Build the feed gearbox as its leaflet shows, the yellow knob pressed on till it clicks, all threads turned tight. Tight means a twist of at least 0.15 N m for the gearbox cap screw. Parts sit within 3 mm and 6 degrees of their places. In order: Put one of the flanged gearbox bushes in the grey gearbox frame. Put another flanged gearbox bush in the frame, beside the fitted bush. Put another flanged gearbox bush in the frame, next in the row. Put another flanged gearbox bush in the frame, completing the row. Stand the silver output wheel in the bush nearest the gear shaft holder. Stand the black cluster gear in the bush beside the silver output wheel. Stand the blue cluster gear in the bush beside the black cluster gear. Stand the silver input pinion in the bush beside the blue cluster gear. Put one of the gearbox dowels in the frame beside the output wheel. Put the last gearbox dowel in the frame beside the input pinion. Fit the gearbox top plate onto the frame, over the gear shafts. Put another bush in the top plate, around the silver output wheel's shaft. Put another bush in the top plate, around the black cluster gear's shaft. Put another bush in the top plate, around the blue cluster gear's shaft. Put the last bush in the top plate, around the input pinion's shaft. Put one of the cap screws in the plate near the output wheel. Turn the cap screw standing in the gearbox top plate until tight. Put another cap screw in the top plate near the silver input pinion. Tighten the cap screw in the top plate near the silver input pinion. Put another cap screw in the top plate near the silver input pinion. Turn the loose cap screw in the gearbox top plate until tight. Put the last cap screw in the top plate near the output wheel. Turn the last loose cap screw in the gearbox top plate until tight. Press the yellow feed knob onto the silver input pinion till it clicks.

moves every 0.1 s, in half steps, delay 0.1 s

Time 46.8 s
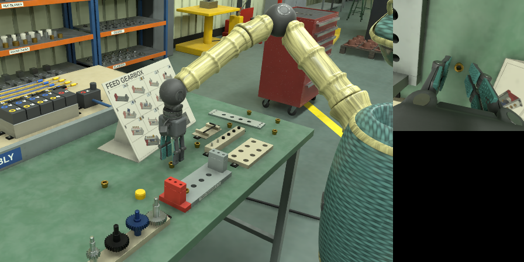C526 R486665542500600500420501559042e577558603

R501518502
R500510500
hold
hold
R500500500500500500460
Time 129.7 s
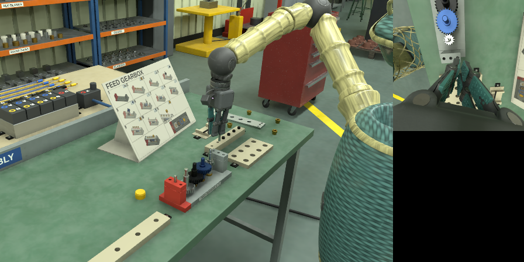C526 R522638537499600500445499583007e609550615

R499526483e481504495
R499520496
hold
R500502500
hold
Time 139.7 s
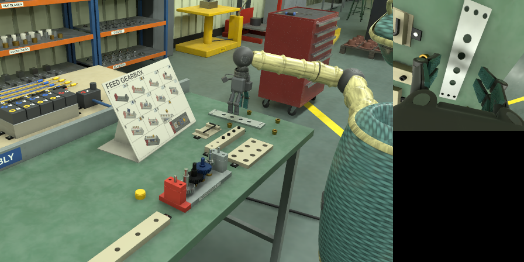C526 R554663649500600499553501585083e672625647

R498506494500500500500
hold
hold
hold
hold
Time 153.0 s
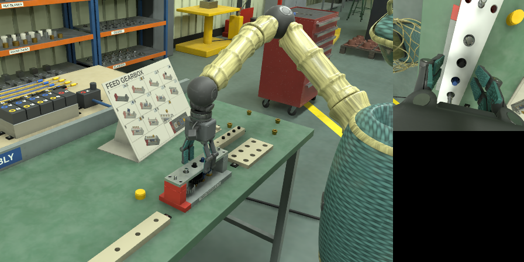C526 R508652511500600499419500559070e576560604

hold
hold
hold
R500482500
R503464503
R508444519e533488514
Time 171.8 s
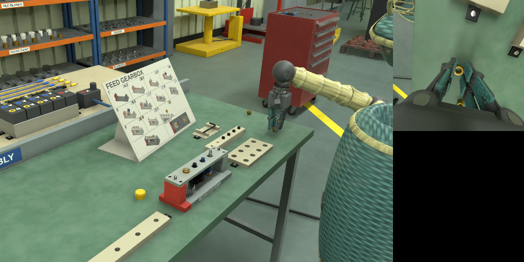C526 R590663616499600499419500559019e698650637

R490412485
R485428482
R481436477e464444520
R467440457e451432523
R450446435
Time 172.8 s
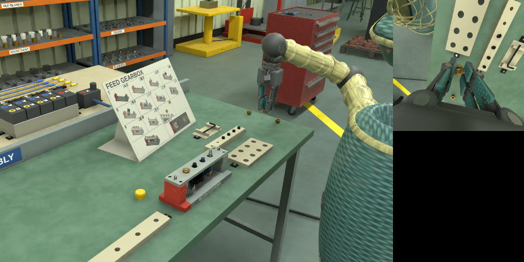C526 R569636589500600500419500559019e662617648

R431500412e398440502
R430500413e391446497
R428500414
R430500413
R432500413
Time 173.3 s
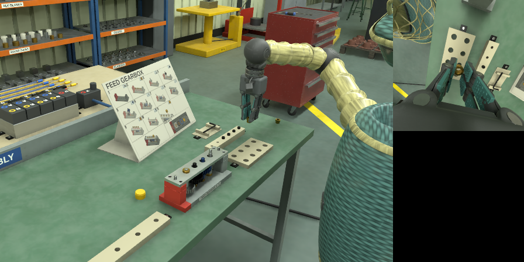C526 R552636568501600500419501559019e638604647

R431500414e390452472
R430500413500500503500e391454466
R430502413e392454458
R430502413e393460454
R428500414e395466449
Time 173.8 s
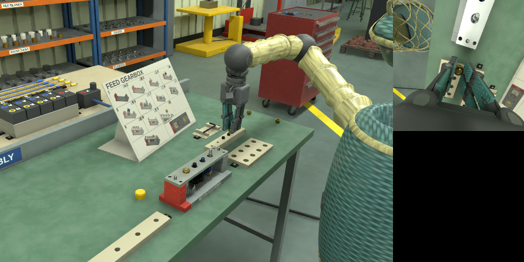C526 R532636541500600500419500559019e602587635

R429500416e400468446
R431500414e403470440
R431502414e408474436
R431504417e412480435
R437508425e422486438
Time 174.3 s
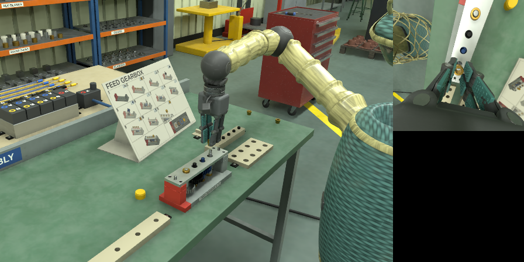C526 R516636520500600500419500559019e580580621

R454516445e444496455
R473526468
R488524489
R494518499
R498508501
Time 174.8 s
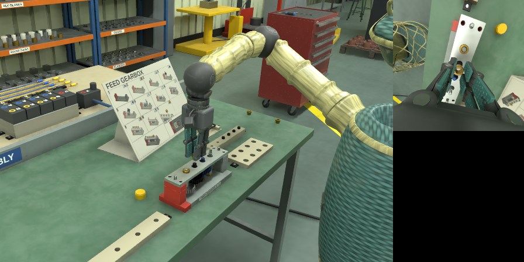C526 R505641507500600500420500559019e567579610

R500502500
hold
R500500500
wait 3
R500502500
R500506500
R500508500
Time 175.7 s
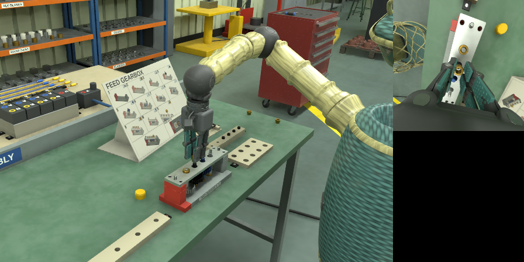C526 R505643507499600500420500559019e566580610

R502508499
R502510499
R500510500
R500510500
R500508500
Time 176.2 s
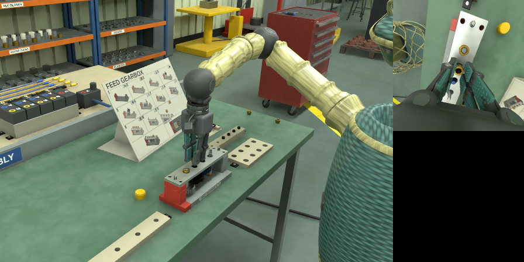C526 R505645507499600500420500559019e566580610

R499508498e495512504
R499510498
R500510500
R502508499
R502508499
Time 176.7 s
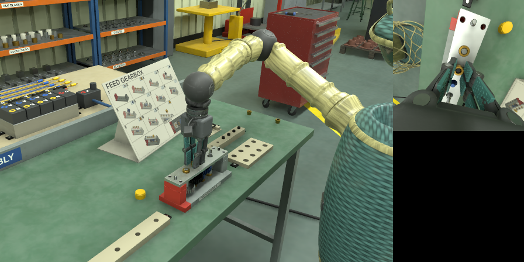C526 R505648507500600500420500559019e565583611

hold
R500502500
R499502498
hold
R500502500
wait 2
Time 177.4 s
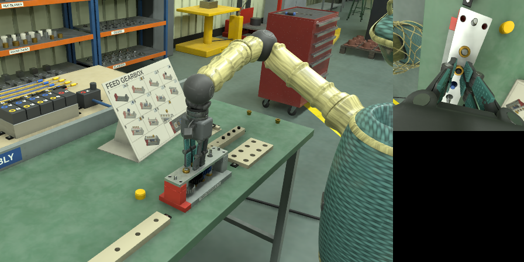C526 R505649507499600500420500559019e565583611

R500502500500500500510
R500500500
hold
hold
hold
hold
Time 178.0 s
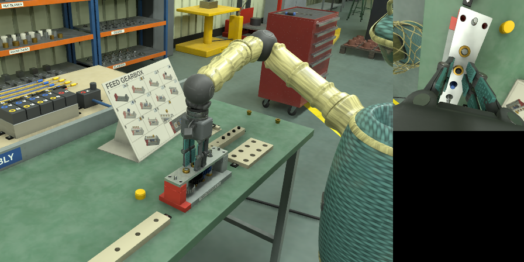C526 R505649507499600500420500559029e565583611

hold
R502488499500502500500
R503476503500504500500
R510466515500510500500
R520464530501518502513e536486522
R535472551501524502500e556494539
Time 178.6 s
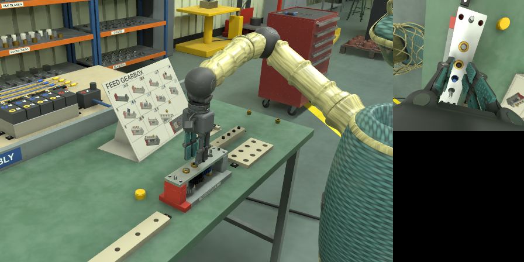C526 R507643509499600500423499564029e568580611

R548482567501528502500e574498551
R555490579500532503500e587508560
R559496586500536503500e597514563
R560500591500538500500e601518559
R562500589500536500500e602524553
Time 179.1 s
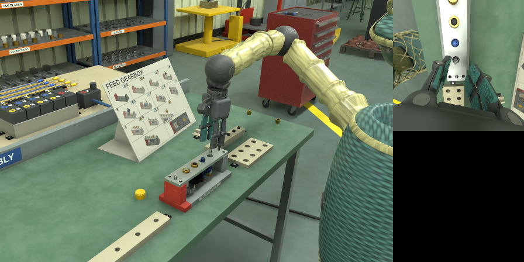C526 R520640530497600500445498584042e588581626

R562500589501536502500e605528551
R562498589501536502500e608532545
R562498589501536502500e610538541
R560500591503536500500e607546538
R560500591503538500500
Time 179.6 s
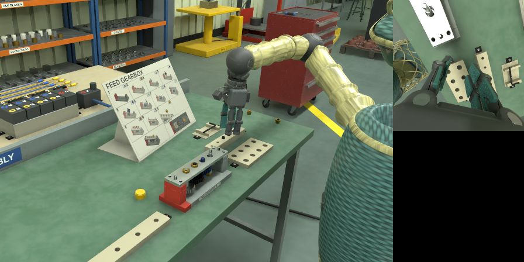C526 R537640555495600501477498597042e618590640

R560500591500538500500
R562498589500536500500
R563498591501536502500
R560500591503536500500
R560498591503536500500
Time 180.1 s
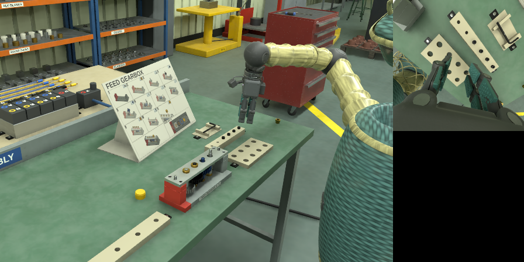C526 R555640582494600503515498599042e654609648

R560498591503538500500
R562500589501538502500
R562500589501536502500
R561498592503536500500
R560498591503538500500
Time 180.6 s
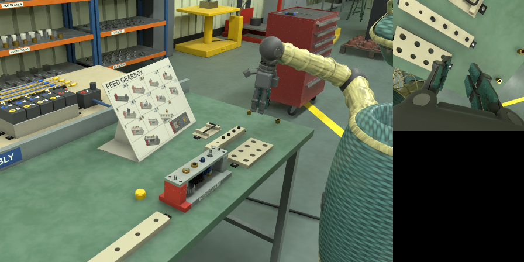C526 R571640607494600505547499588042e677629646

R559498586503536500500
R546498568503528500500e544540484
R531498547502520499500e532518489
R524498538502516499500e525502489
R521496535503514500500e532498489
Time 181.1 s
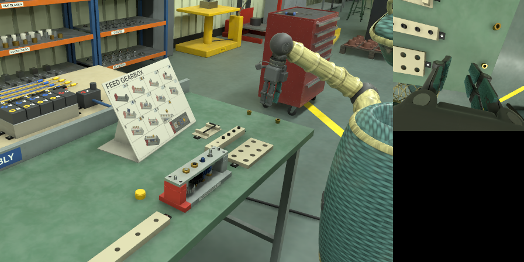C526 R582640624494600506566499575042e688639643

R525498536503516500500e531498487
R539502556501524502500e546506480
R551512577500532503500e555512472
R554532577501534502500e562520469
R544554562501534502500e557522468
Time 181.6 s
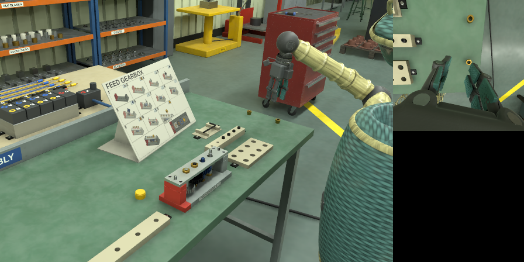C526 R592642640495600508581500558042e699641638

R528566539501530502500e551514470
R514568520501526502500e538504476
R505558506503520500500
R500544500503514500500
R500528497500508500500
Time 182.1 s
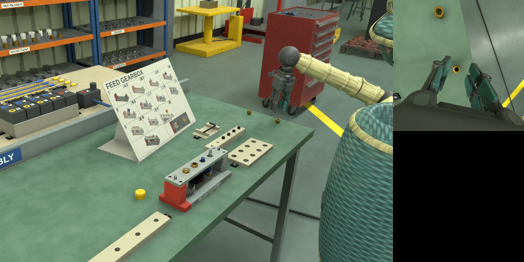C526 R598659648496599510593500537042e711644631

R499516496
R499506498
R499502498
hold
hold
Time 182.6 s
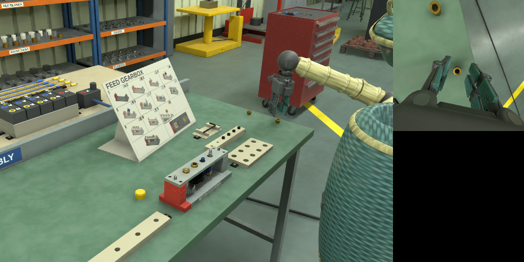C526 R598662648496599509594500534042e713644631

hold
hold
hold
hold
hold
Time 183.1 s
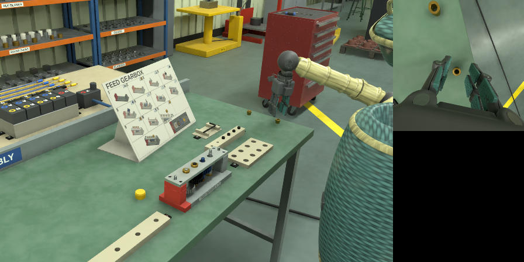C526 R598663648496600509594500534042e713644630

hold
hold
R499498498
R499498498
hold
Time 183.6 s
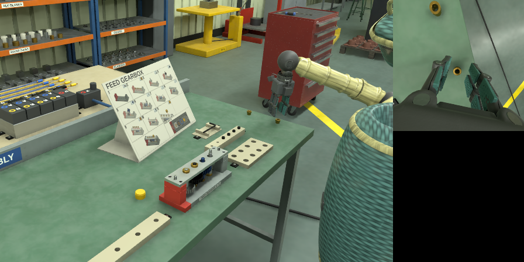C526 R597662648496599509594500534042e713644630

hold
R500508500
R501518502
R501522502
R500522500
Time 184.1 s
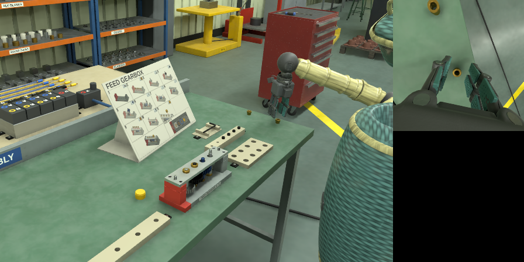C526 R598665648496599509594500534042e713644630

R499518498
R499514498
hold
hold
R500500500501500502460
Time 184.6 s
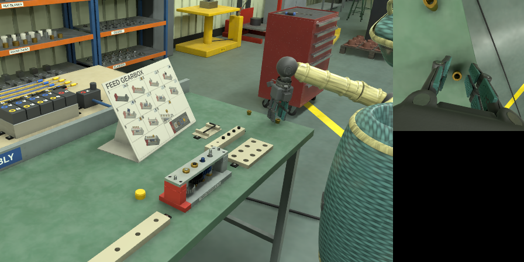C526 R597669648496599509594500534042e714645629

R500500500500500500460
R502498499500500500463
hold
hold
hold
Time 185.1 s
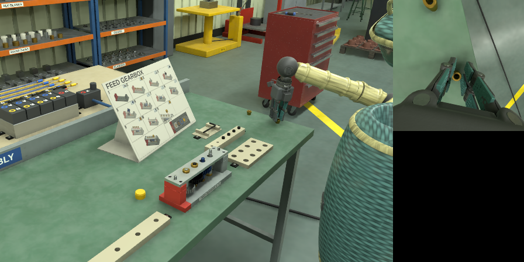C526 R598669648496599510594501535021e715645629

hold
hold
R500500500
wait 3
R499478498500494500500
R499454498500488500500
R498428494500478500500
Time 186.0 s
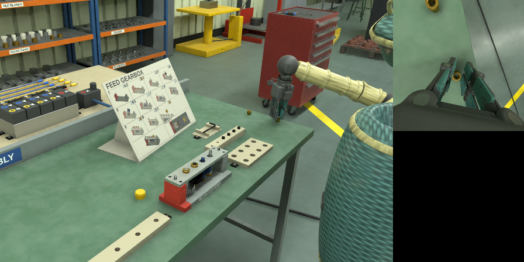C526 R598666649495599509593501537021e714645629

R494408487500470500500
R486396477502466499500
R477400467502464499500
R462418446502464499500
R450440427499464498500
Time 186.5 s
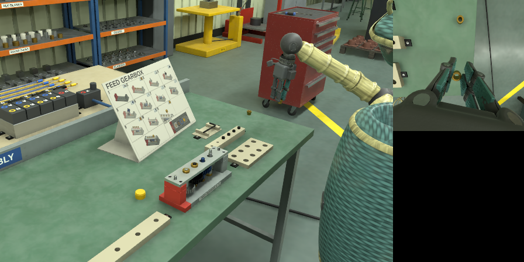C526 R594641643492599508578501563021e705642635

R442466415499462498500
R439488408500462500500
R437500406500464500500
R437502406498464501500
R437502409498462501500
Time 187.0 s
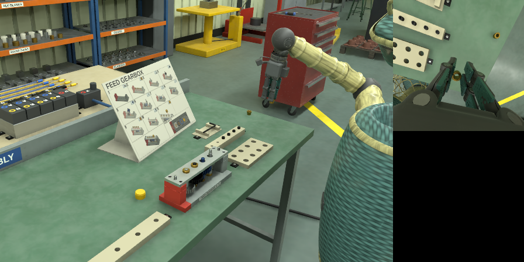C526 R577635617491599506549500587021e685632644

R437502409498462501500
R436502405497464500500
R436500405497464500500
R437500406498462501500
R437502406500464500500
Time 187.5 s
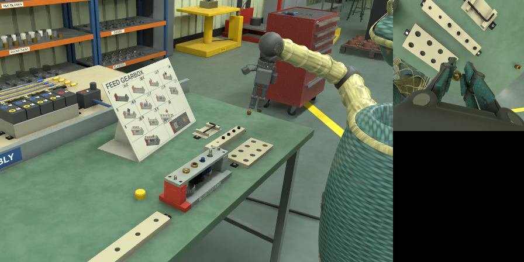C526 R562635594490599502519500598021e668623648

R437502406500464500500e397462508
R436500405498464501500e393466503
R437500406498462501500e391466497
R437500406498462501500
R436502405497464500500
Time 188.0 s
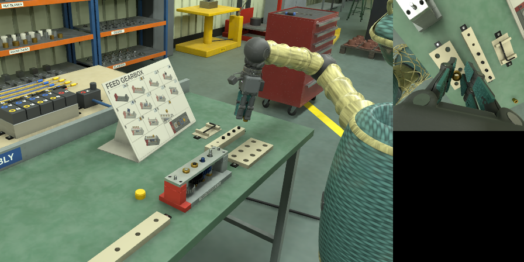C526 R546635569489599499485499599021e639612649

R436502408497464500500e385468478
R436502408498464501500e383474473
R437500406498464501500e385478468
R437500406500462500500e388474463
R437502406498462501500e390478456
